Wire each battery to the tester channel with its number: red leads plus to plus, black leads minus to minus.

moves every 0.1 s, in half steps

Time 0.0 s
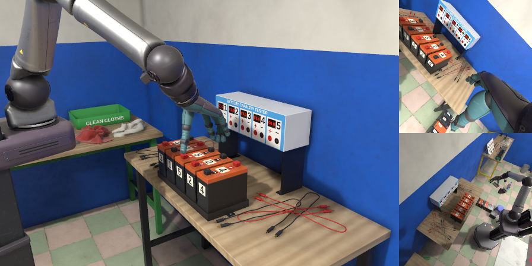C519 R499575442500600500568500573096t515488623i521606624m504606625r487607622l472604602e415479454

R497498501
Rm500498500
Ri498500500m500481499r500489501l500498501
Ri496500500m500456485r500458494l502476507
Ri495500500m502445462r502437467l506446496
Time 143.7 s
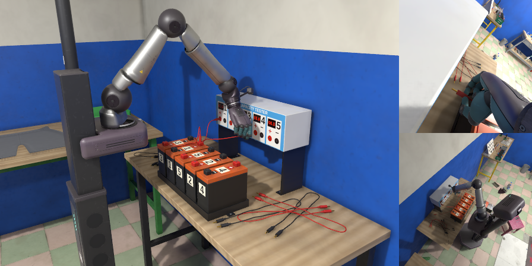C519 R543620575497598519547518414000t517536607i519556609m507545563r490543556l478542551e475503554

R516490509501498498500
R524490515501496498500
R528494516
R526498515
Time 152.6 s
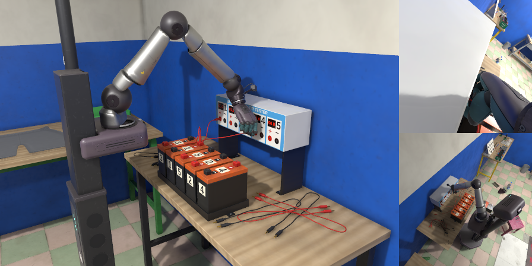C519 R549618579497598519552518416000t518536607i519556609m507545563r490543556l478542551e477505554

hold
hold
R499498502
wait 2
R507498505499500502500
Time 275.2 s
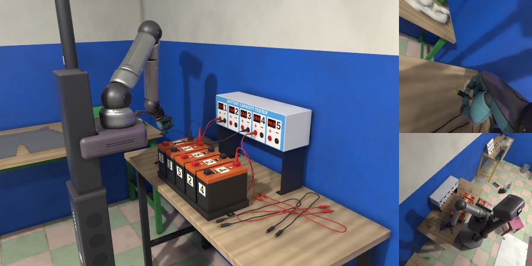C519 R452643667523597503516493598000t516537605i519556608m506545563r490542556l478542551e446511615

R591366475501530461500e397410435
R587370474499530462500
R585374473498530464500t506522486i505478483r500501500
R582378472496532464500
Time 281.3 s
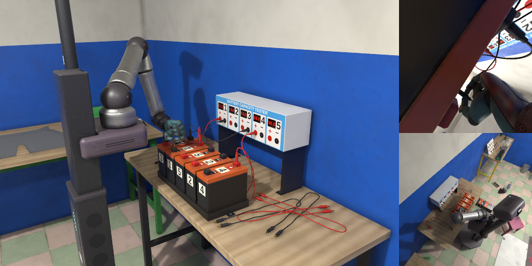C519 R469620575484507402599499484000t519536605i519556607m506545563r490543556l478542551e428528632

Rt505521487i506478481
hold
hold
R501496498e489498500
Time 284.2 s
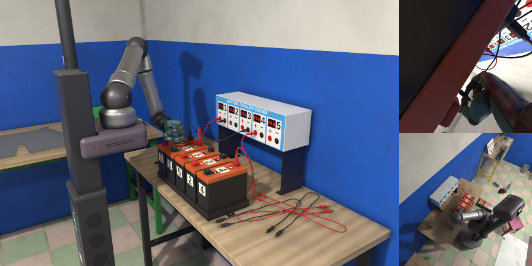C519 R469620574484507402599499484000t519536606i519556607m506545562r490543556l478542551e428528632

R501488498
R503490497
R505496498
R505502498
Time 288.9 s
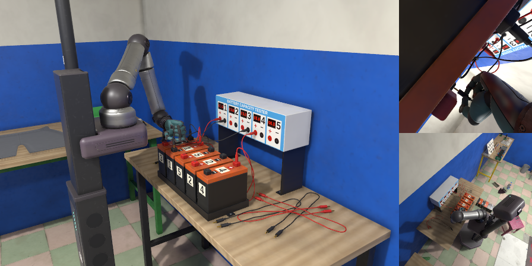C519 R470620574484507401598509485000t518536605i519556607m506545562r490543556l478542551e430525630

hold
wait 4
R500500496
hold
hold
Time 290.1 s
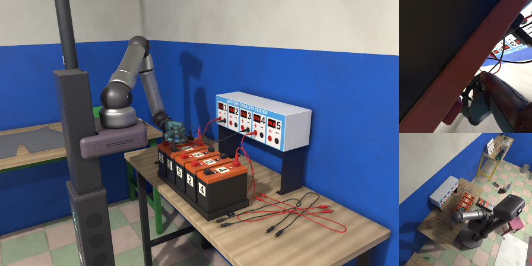C519 R470622574484506401599508485000t518536605i519556607m506545562r490543556l478542551e430528632

R496530498497500488500
R499528497498500490500e491542522
R499522497
R498518499t505522485i505478484
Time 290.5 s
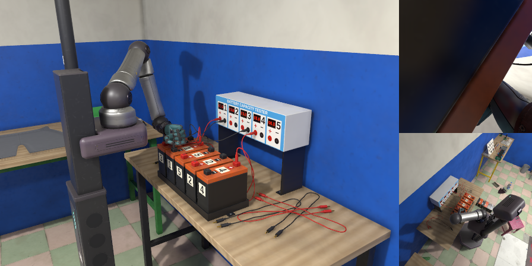C519 R470625574485505401599501485000t515536605i519556607m506545562r490543556l478542551e429533635

hold
R498514499502500501500
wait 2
R501506498499500502500t506517489i504482488
R503500499t502506497i501493497
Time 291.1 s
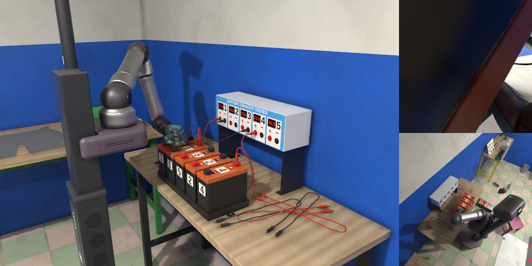C519 R469625574485506401599500485000t513537605i519556608m506545562r490543556l478542551e429533635

R505498504t500499500i500501500
R503496512t500497501i500503500
R505494524t500496500i500504499
R507490535498500499500t500497500
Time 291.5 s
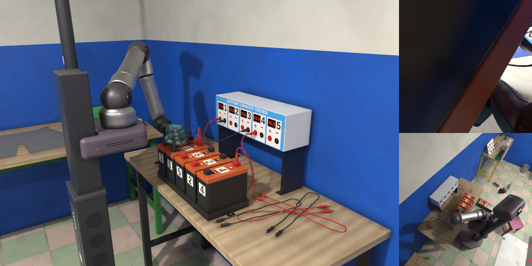C519 R470625576485506401599501485004t513533606i518559608m506545562r490543556l478542551e429533635

R505486539t501499499i499503500m500499502r500499502l500499501
R505484535t503500500m500499506r500497503
R503488523r500498506l501498505
Rt503500501i500501500m500500506r500500504l501499504
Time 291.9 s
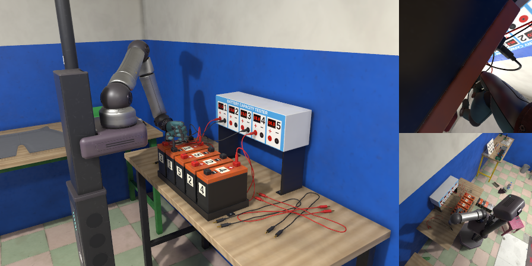C519 R471623582485505401599500485006t515532606i518562608m506544567r490540559l478540553e429531634

Rm500500503r500500503
Rm500500502r500500502l500500502
Rt501500500m500500502r500500502
Rm500500502r500500502l500500502
R498498499502500501500t501499500i500501500m500500502r500500502
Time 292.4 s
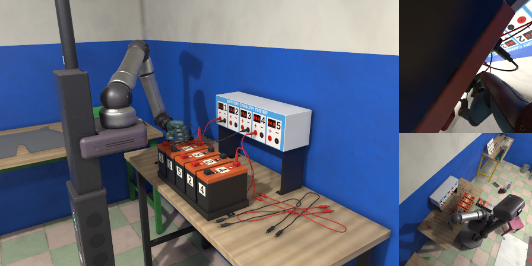C519 R471622583485505401599500485006t517532606i518563608m506544572r490541564l478540558e429531634

R495494502509500499500m500500502r500500502l500500502
R490486504517500496500t500499500m500500502
R478472510529500493500m500500502r500499501l501500501e470432463
R464460518541500491500
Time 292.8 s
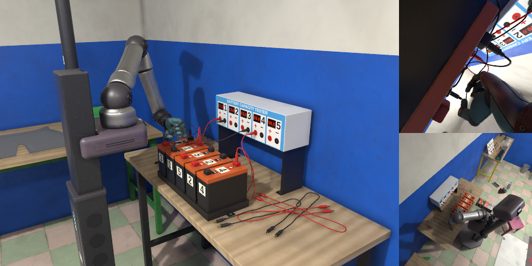C519 R470621584485512402599500485008t518531606i518564608m506543574r490541566l478539559e427526632

R452448525553502488500
R446442531563504485500
R445440538569506481500
R450444542571510480500
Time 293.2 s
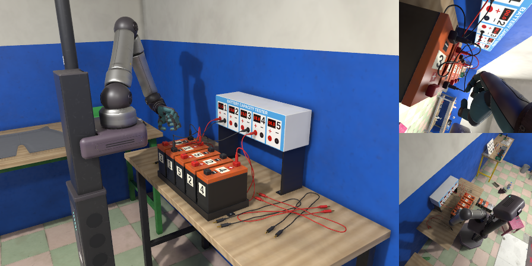C519 R462614589486542411599498483008t518531606i518564608m506543574r490540566l479540559e421507617

R459452546572512478500
R468460550574512479500
R479470554573514477500
R488482560573514477500e480452403
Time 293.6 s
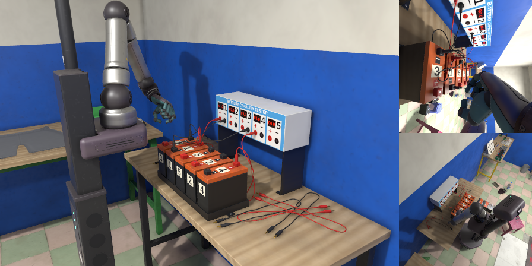C519 R456608599488578439597495475008t518531606i518564608m506543574r490540566l479540559e417492596

R501494565571516476500e485468428
R513504573571516476500e487480453
R527518581567516474500
R539530588566516473500
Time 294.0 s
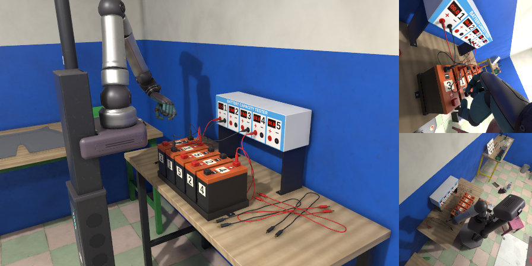C519 R459610612496596473593493464008t518531606i518564608m506543574r490540566l479540559e415488587

R552542598560516476500
R562552604555516478500
R571562608545516480500
R578568613535514484500e501570616
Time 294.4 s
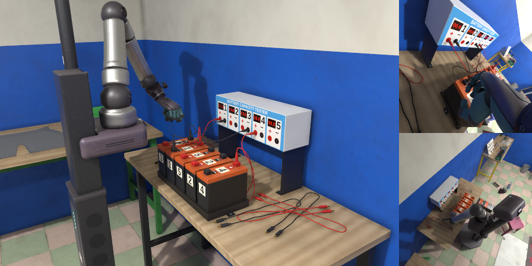C519 R468618630507600500589494455008t518531606i518564608m506543574r490540566l479540559e414493597

R581574617524514490500e518584623
R583576618512514497500e536594620
R583580618506512502500e557598611
R584580616500510504500e583600596
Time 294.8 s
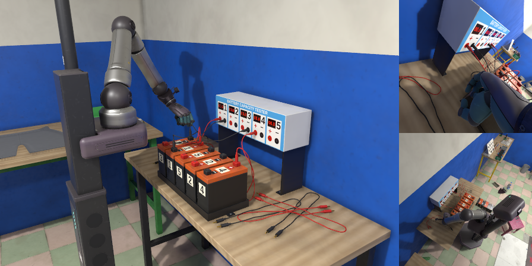C519 R479629647509599507586496448008t518531606i518564608m506543574r490540566l479540559e418506616

R580582614500510504500e593604583
R575584614500510504500e608608568
R570586612500510504500
R565588608500508504500e598624550
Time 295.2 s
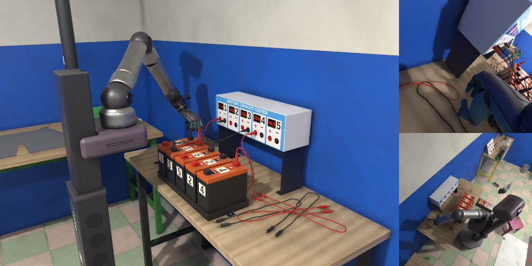C519 R492643667507600505582498443008t518531606i518564608m506543574r490540566l479540559e433522628

R556588598500506504500e584626542
R545586584500504504500
R531578561
R518566540
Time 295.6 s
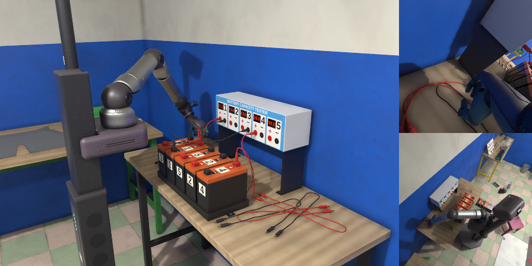C519 R498655680504600504581499442008t518531606i518564608m506543574r490540566l479540559e445541635

R509546519502500501500
R503528508
R501512503
hold
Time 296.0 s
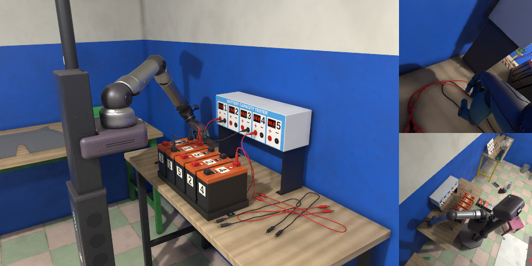C519 R500662682504600505581500441008t518531606i518564608m506543574r490540566l479540559e447548636

hold
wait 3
R512516512t499496500i499504500
R523536527
R531564539t500496500
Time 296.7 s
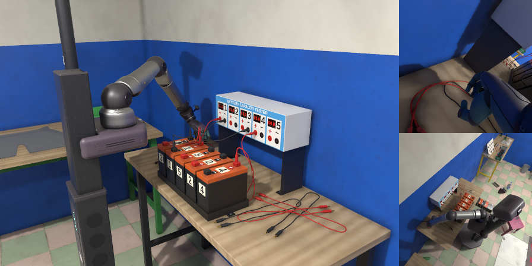C519 R501664684504600505581500442012t517528606i517566608m506544574r490540566l479540559e448552637

R533578540e533626503
R524576530
R515560517
R508538506
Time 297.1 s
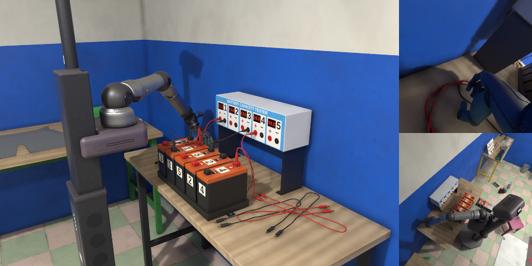C519 R505675690504600505581500441014t517526606i517568608m506544574r490540566l479540559e452569637

hold
hold
hold
hold
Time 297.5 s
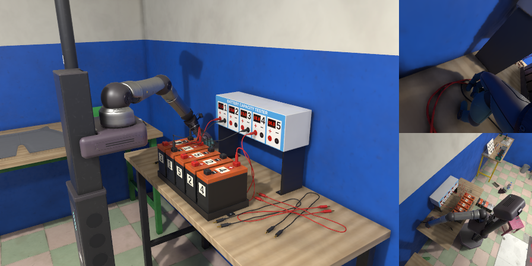C519 R506677690504600505581500441014t517526606i517567607m506544574r490540566l479540559e452572637

Rt501504501i501496501
R497504497
R497500497i500496501
Rt501503500i500495500
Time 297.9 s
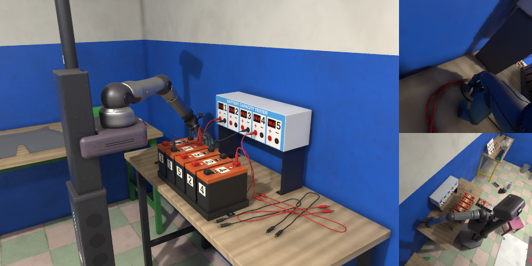C519 R506677691504600505581500441009t517529606i518564608m506544574r490540566l479540559e452572637

Ri500495500
R497500497t500503500i500495500
R497498497t500497500i501495500
Ri501495500
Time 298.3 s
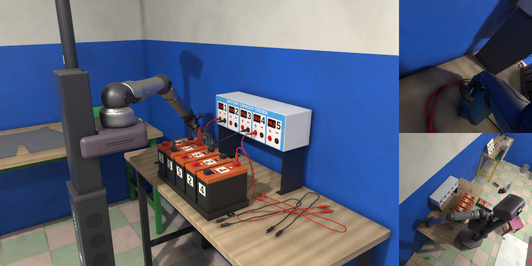C519 R506677690504600505581499441006t518530606i518559608m506544574r490540566l479540559e452572637

Ri501495500
Ri500495500
R497500497i500495500
R497500497i501495500
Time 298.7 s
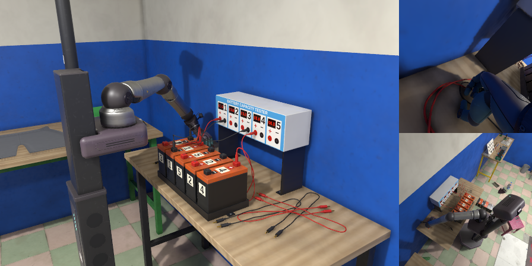C519 R506677690504600505581499441006t518528606i519554608m506543574r490540566l479540559e452571637

Ri501495499
Ri501495499
Ri500498499
Rt500505499i500497498m500500499r500500499l500500499
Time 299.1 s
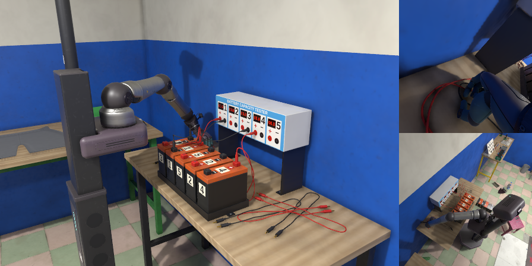C519 R506677690504600505581500441004t518528606i520550607m506543574r490540566l479540559e452571637

Rt500504500i500497499m499500500r500501500l500499500
Rt500505501m500500501
Rt500504500m500500501r500500501
Rt500505500
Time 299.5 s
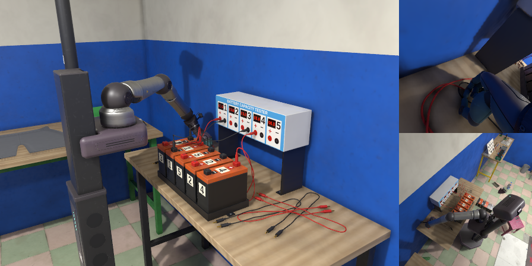C519 R505677690504600505581500442000t518534606i520548607m506543575r490540566l479539559e452571637

Rt500505500
Rt500505500
Rt500501500
Rt501505498i501495497m500500498r500500498l500501499
Rt501509495i502491494m500500497r500500497l501500497
Rt502513493i503489492m500500497r500500497
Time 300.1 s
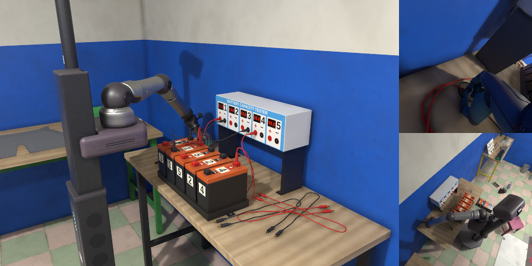C519 R505677690504600505581500442000t517536607i520548607m506543573r490540565l479539558e452571637

Rm500500497r500500497l501501497
R500498496m500500497r500500497l501500497
R500488496m500500497r500500497l500500498
R500470496502500501500m500500497r500500497l500500498
